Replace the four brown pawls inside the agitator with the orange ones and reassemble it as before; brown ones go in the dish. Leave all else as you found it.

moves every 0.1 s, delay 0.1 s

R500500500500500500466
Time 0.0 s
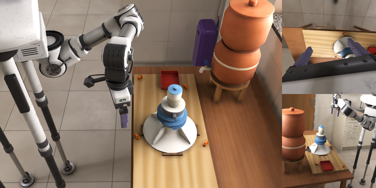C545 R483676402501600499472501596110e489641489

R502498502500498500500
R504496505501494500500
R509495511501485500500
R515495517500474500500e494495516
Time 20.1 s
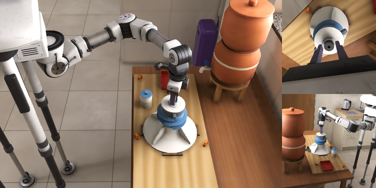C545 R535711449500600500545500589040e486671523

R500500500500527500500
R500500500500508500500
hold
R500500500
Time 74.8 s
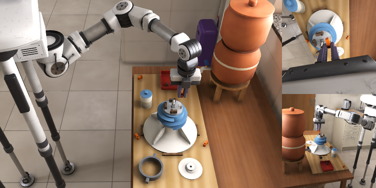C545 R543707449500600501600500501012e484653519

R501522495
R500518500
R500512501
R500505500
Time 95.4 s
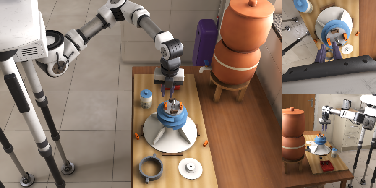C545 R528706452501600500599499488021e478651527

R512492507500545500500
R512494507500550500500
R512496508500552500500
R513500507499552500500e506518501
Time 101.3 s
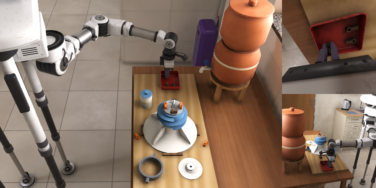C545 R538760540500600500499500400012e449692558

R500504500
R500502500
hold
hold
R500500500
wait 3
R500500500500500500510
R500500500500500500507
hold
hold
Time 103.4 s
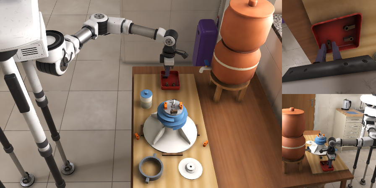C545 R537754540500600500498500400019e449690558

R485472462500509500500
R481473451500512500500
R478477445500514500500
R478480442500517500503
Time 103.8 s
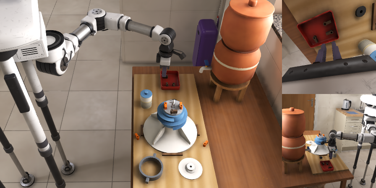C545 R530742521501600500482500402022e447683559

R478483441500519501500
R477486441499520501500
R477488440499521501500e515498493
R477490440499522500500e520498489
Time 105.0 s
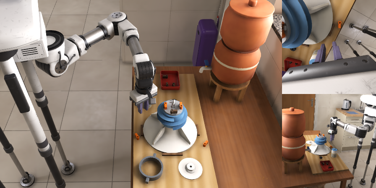C545 R501735449500600500416500446022e478678536

R485518461500508500500
R490525475499505500500e515517481
R495533488
R498537496
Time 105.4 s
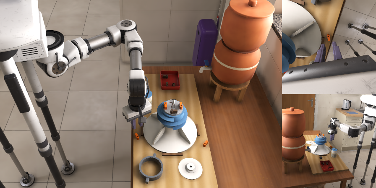C545 R497743438500600500412500453022e485681528

R500531500
R500520500
hold
hold
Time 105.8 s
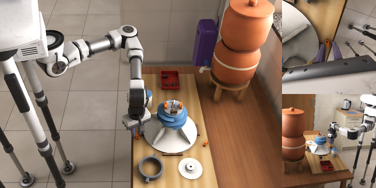C545 R496754437500600500412500453022e485688527

hold
R503505501500501500497
R505510502500502500500
R504515502500502500500
R502515501
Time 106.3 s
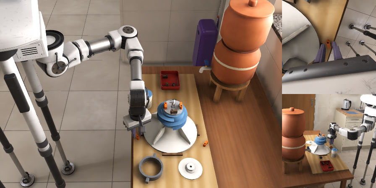C545 R497756438500600500411500454021e485689527

R501512500
R500507499500500500490
R500503500
R500502500
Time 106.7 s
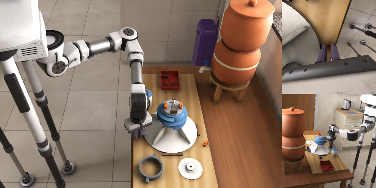C545 R498760438500600500411500455012e485691527

hold
R500501500500500500496
R500496500
R500488500
R500473500
R500460500
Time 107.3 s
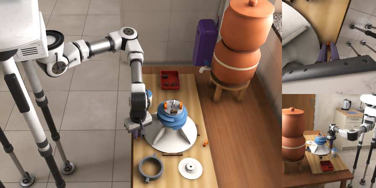C545 R498759438500600500411500455012e485690527

R501452501
R502450501
R506454503500495501500e498480502
R513458506501488501500e498483502
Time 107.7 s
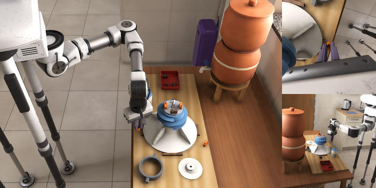C545 R498738438501600500411500454012e484678528

R522459511501478500500
R530458515501470500500
R535459517500464500500
R538462519500462500500
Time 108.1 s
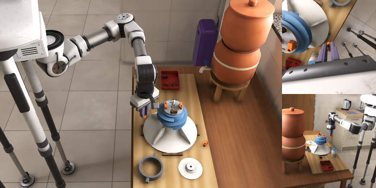C545 R506724442500600500426500432012e483672529

R540466520500461500500
R542469521501462500500
R544476522501466500500
R543484521501472499500
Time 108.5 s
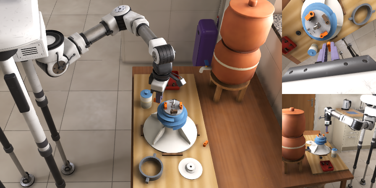C545 R522709450499600500471499404012e481663529

R534498517501480499500
R524509512500488499500
R512518506
R504521503
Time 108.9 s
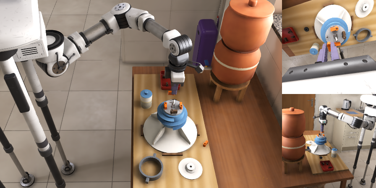C545 R536706456500600500502500400012e482661527

R500518500500500500500
R500512500
R500506500
R500502500
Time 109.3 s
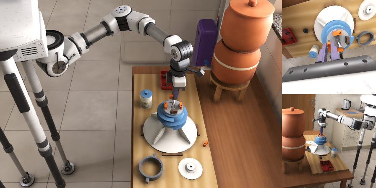C545 R537713457500600500503500400012e482664528

hold
hold
R500501500500501500500
R499503500500503500500
R499505500500503500500
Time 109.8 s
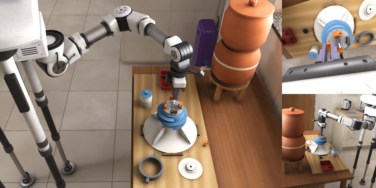C545 R537714457500600500502500400012e482664528

R499505500
R500505500
R500505500
R500505500
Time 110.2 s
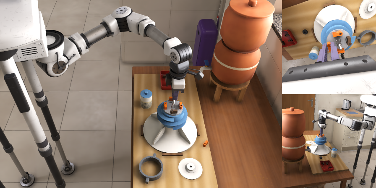C545 R537716457500600500500500400012e482665529

R500505500
R500506500
R500506500e501505500
R500504500e500505501
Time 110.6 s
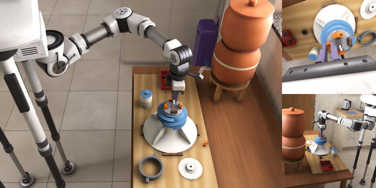C545 R537718457500600500500500400012e482666529

R500500500e500499500
hold
hold
hold
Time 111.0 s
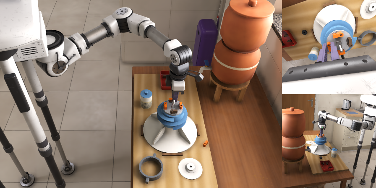C545 R537718457500600500500500400012e482666529

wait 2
R500502500500501500500
R500504500500502500500
R500504500500503500500
R500504500500503500500
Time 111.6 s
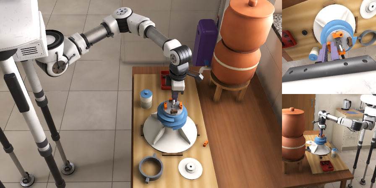C545 R537718457500600500498500400012e482666529

hold
hold
hold
R500504500501499500500
R500504500501498500500
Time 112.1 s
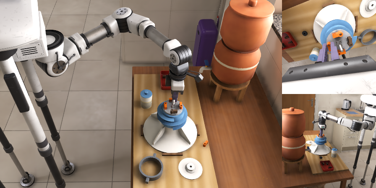C545 R537718457500600500496500400012e482667529

R500504500500498500500
hold
hold
hold
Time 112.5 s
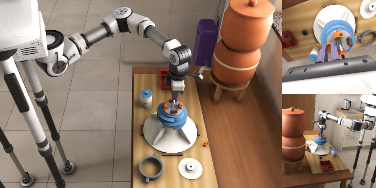C545 R537718457501600500498500400012e482666529

hold
R500504500500501500500
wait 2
R500500500
hold
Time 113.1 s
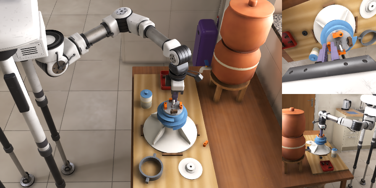C545 R537718457501600499497499400012e482666529

hold
hold
R500501500500500500510
R501501500500500500509
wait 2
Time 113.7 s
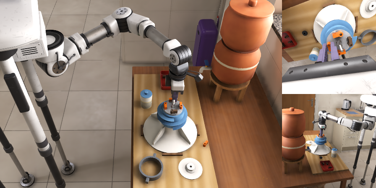C545 R537718457501600500497500400012e482666529

hold
hold
R499499500
R499495500
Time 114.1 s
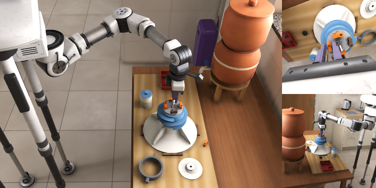C545 R537718457500600500497500400021e482666529

R499489500500501500500
R500477500
R500467500
R499467494500499500500
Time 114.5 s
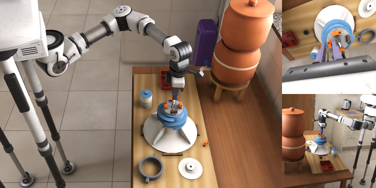C545 R537712457500600500496500400021e482664529

R497476486501498501500
R495486474501497501500
R493491466500496500500
R492501467500496500500
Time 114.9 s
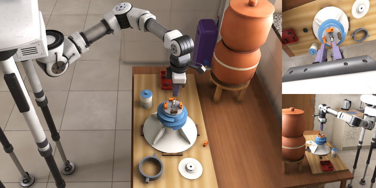C545 R535703450500600500499500400021e483658524

R494511475500496500500
R497516485
R499513493
R499508499
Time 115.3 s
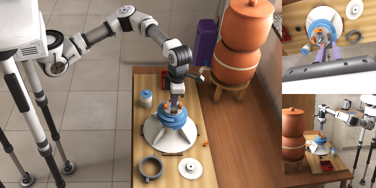C545 R533707441500600500504500400021e487658518

hold
hold
hold
R501505499
R501511499
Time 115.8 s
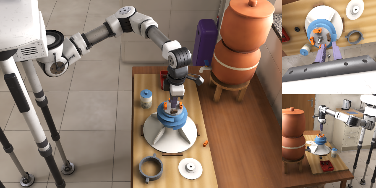C545 R533708441500600500504500400021e487659518

R500519499
R500523500
R500522501
R500517500
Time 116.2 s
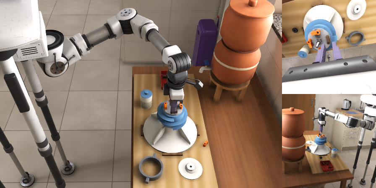C545 R533715441500600500504500400021e488662518

R500511500
R500507500500500500488
hold
hold
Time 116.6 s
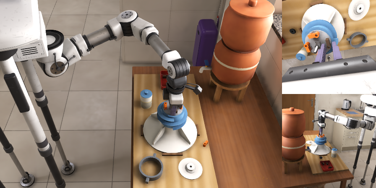C545 R533720441500600500504500400021e488665519

hold
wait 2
R500500500500500500496
R500497500
R500493500
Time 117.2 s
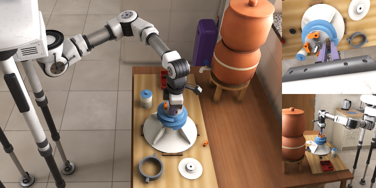C545 R533720441500600500504500400012e488665519

R500487500
R501480501
R503470506
R507463514e494487504
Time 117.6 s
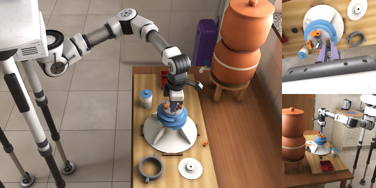C545 R533714441500600500504500400012e487662519

R513467530
R517479544500501500500
R519494556
R518506560500501500500
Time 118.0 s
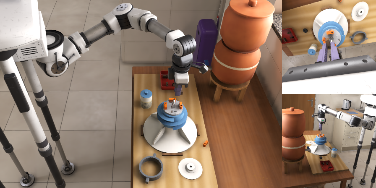C545 R539703454500600500503500400012e484658523

R516516561
R513521560500501500500
R511524559
R509527558
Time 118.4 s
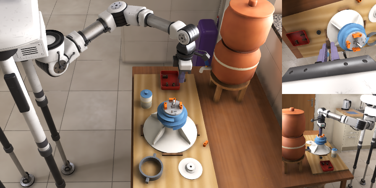C545 R545709478500600500502500400012e477662534

R507530557500501500500
R505532556
R503534555
R501535554501501499500
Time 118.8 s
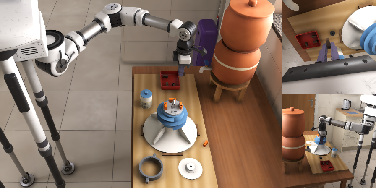C545 R548721501499600499501499400012e470669543

R499536553
R498537552
R497539551500501500500e483524513
R496539548
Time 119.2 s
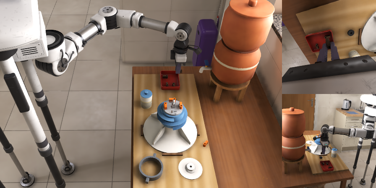C545 R548736523500600500500500400012e463676550

R495537541
R495531532
R496523520
R498515511
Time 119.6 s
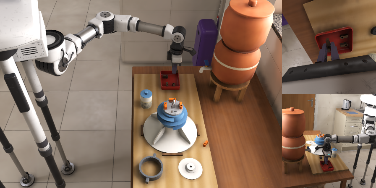C545 R546750539500600500499500400012e458685553

R499508504
hold
hold
R500507500
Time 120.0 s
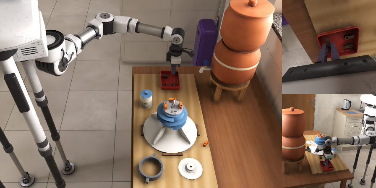C545 R546753540500600500499500400012e457687554

R499514500
R499519500
R500518500
R500515500
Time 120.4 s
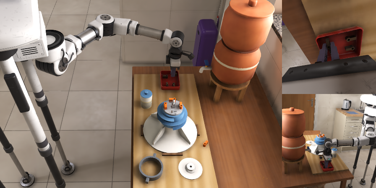C545 R546758540500600500499500400012e457689554

R500510500
R500504500
hold
hold
R500502500500500500510
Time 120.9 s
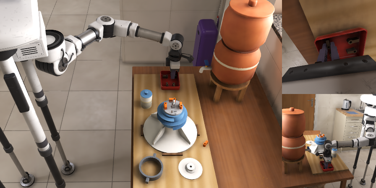C545 R546761540500600500499500400012e457691553

R500502500500500500507
hold
hold
hold
hold
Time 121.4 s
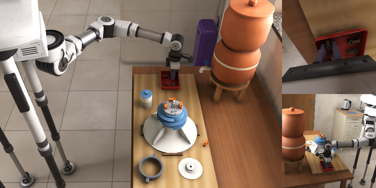C545 R546762540500600500499500400019e457691553

R500498500
R500495500
R500488500
R500480500
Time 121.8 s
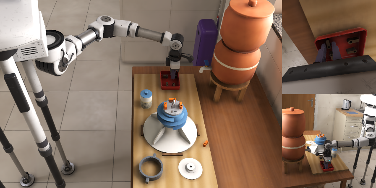C545 R546761540500600500499500400019e457691553

R501471495500499500500
R504463485500497500500
R508458472500495500521
R511460458500493500500
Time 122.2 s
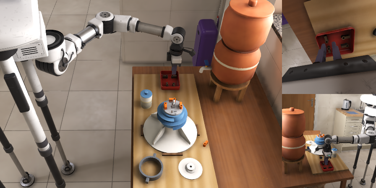C545 R547748537500600500502500400019e457685554

R513465449500491500500
R514470444500489500500
R515475442500487500500
R515479441500486501500
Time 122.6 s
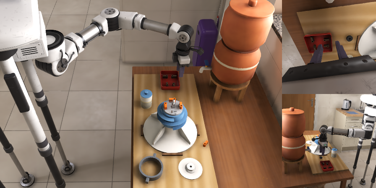C545 R552734516501600500515500401040e465677548

R515483440500486501500e529493472
R516486439500485500500e530496469
R516489438500485500500
R516492437500484500500
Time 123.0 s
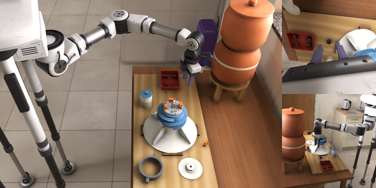C545 R557727492500600500535500406040e477674537

R516495437500484500500
R516499437500484499500
R516503438500485499500
R516508438500485500500
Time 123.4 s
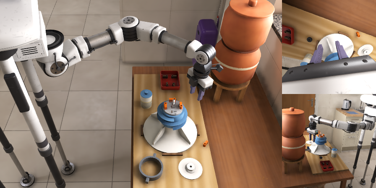C545 R564726466500600500555500416040e489672520

R515514439500486500500
R515521440500487499500
R513529446500488499500
R512539453500490499500
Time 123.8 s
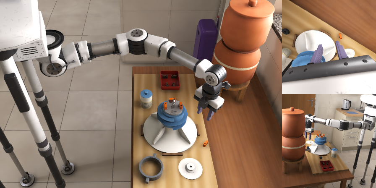C545 R569732441500600500570500428040e497675499

R509544465500492499500
R506544477500494500500
R503536489500496500500
R502525495500498499500
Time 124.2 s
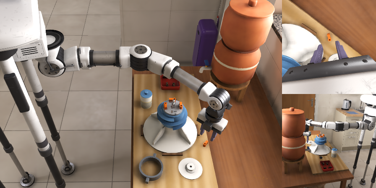C545 R572749428499600500577501437040e500683483

R501514499500499499500
R500506500
hold
hold
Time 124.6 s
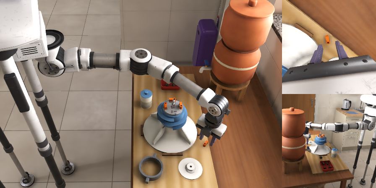C545 R573754428500600500578500438040e500687481

R499506501500500500488
R498513502
R498518501
R499517501
R499513500
